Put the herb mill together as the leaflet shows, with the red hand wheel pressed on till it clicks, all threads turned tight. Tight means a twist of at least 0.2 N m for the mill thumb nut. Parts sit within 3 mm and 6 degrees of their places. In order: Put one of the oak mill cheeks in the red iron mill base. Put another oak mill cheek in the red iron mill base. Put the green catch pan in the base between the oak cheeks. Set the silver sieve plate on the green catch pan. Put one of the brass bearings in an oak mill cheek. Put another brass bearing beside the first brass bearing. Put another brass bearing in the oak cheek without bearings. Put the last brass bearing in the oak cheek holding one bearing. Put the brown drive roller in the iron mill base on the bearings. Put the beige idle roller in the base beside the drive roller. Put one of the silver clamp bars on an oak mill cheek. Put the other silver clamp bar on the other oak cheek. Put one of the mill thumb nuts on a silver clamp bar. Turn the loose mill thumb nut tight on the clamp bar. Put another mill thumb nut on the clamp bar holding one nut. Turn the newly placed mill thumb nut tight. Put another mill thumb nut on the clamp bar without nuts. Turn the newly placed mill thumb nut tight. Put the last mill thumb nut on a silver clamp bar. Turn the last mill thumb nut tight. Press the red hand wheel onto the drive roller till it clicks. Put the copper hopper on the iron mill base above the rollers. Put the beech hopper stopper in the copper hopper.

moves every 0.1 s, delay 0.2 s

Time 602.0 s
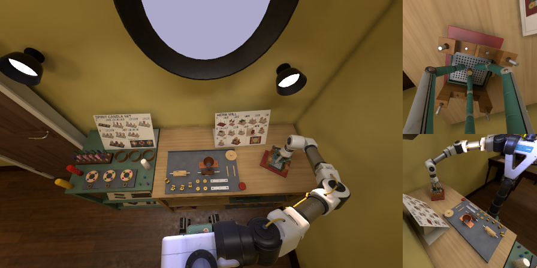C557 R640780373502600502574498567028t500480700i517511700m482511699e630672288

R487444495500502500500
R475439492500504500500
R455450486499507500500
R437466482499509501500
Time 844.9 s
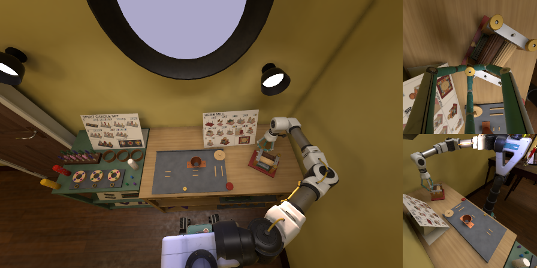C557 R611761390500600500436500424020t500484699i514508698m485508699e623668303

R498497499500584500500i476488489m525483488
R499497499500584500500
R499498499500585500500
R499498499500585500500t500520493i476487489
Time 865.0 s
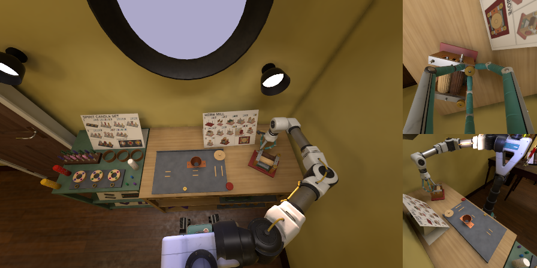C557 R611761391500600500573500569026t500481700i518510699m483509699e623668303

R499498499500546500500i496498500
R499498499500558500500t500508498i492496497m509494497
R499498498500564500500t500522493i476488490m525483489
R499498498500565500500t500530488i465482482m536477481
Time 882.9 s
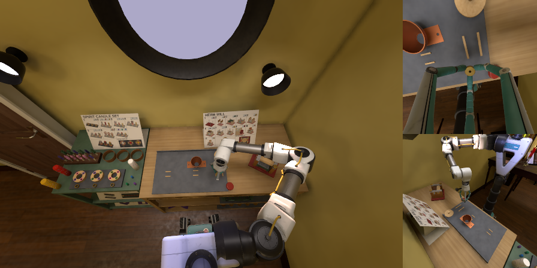C557 R528767344500600500580501439020t500484698i514509699m486508699e607664322

R550488517500455500500
R550488516500455500500e529488468
R550488516500455499500e527487469
R550488516500456499500
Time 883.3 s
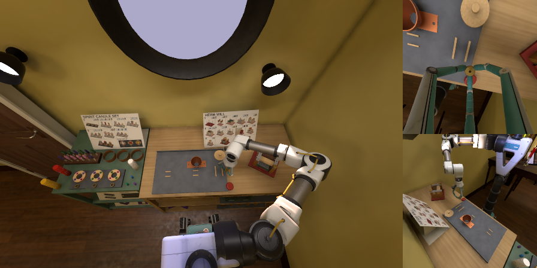C557 R544764350500600501598501482020t500484698i514509699m486508699e617660313

R549488517500456499500
R549488517500456499500
R550488517501455499500
R550487517501455499500
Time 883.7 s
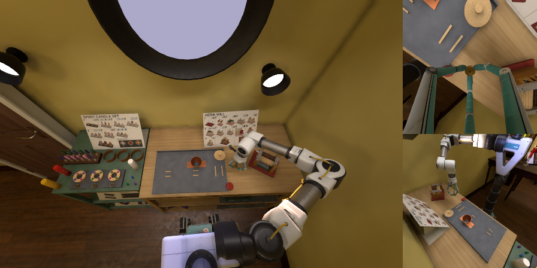C557 R559761355500600501596500528020t500484698i514509699m486508699e624657304

R550487516501455500500
R550487516500455500500
R550488517500456499500
R550488516500460499500
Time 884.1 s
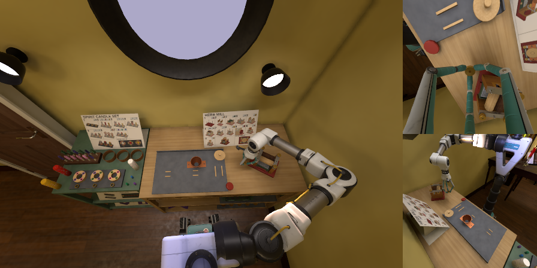C557 R575757361499600501572500569020t500484698i514509699m486508699e629656296

R550489516501465499500
R545492515501473499500
R538496512501481499500
R526504508t500512496i482488492m517490493
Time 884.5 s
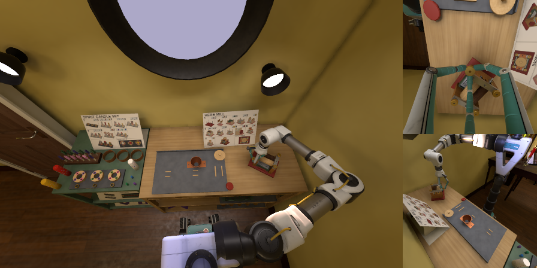C557 R590754366499600501538499592020t500484698i514509699m486508699e632655291

R514509504e500500501
R506509501
Rt500513496m517491494
hold
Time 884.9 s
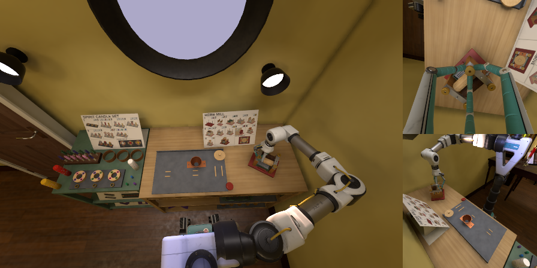C557 R598755369500600501527499596021t500483699i515508699m486508699e632656289

hold
R499499499500499500500
hold
hold
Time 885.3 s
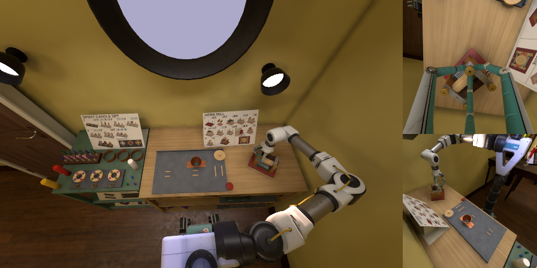C557 R599756369500600502526498596021t500483699i515508699m486509699e632655290

hold
R498498499500499500500m517489493
R498500499500494500500
R498502499500488500500
R498503499500483500500
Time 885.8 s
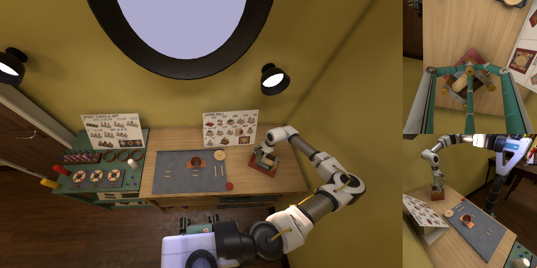C557 R599757369500600501525499597021t500483699i515508699m486509699e632655290

R499502499500481500500
R499501499500480500500
R499501499500480500500
R499502499500483500500
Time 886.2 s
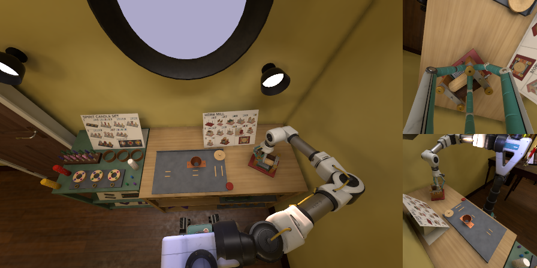C557 R599758369499600501514499599021t500483699i515508699m485508699e632655290

R499503499501487500500
R499504499
R499504499500496500500
R499504499
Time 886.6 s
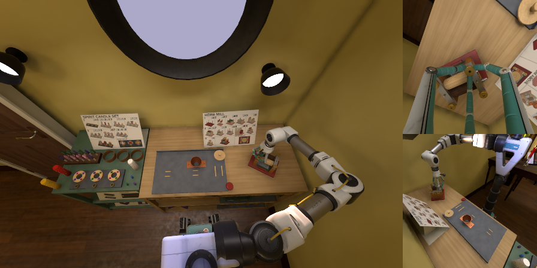C557 R599759369499600501494499600021t500483699i515508699m485508699e632656290

R498504499
hold
hold
R499498499t500517495i478488491m521488492
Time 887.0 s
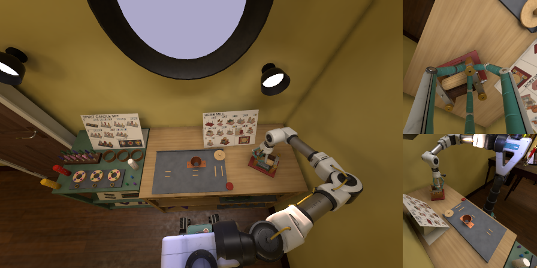C557 R599761369499600501489499599021t500483699i514508699m485508699e632657291

hold
hold
Ri478487491
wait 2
R499499499500523500500t500514496i481489492m517489493
R499499499500547500500
R499499499500567500500
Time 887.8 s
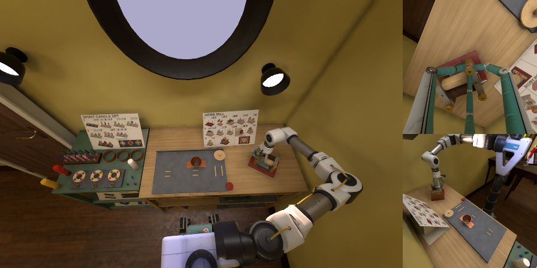C557 R599760369499600501489499599020t500483699i514508699m486508699e632657291

R499499499499575500500
R499499499499578500500e499498503
R499499499499579500500t500516495i479488491m519489492
R499498499500580500500t500515495i481489492m518489493
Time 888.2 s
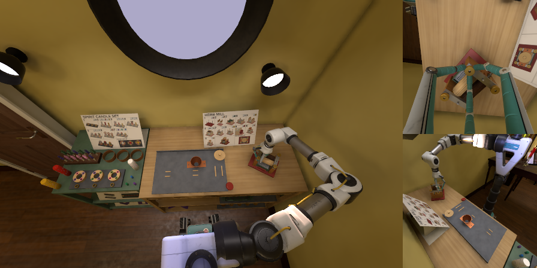C557 R599761369499600501543499590021t500483699i514508699m485508699e632657291

R499498499500580500500t500517495i478488491m520488492
R499499499500580500500t500519493i476486489m523486490
R499499499500580500500t500521492i473485487m526484488
R499499499500580500500i473485488
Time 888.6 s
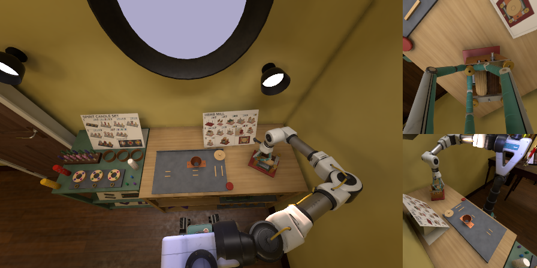C557 R599760369500600500596500528021t500483699i514508699m485508699e631656292

R499499499500580500500t500521493i473484488m527484488e500499500
R499499499500580500500t500522493i472483487m528483487
R499499499500580500500t500522492i471482486
R499499499500580500500
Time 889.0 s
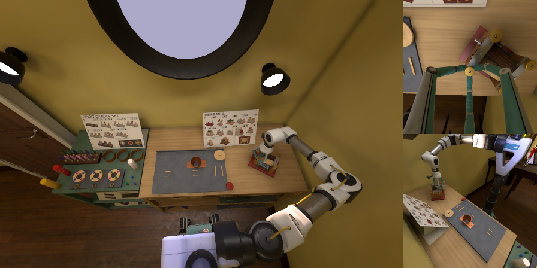C557 R599760369500600500585500447020t500484698i514508699m485508699e631657292

R499499499500580500500i472483487
R499499499500580500500e500498501
R499498499500580500500
R499498499500580500500
